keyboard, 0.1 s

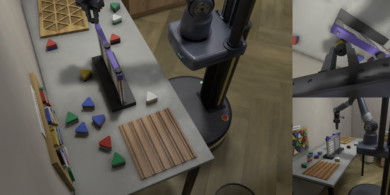R -242 868 1032, 0 100 -1, 92 0 -38, 25. Base. Camera 1167, -1 82 57, 100 1 0

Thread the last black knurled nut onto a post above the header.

> d3 f2 w6 x25
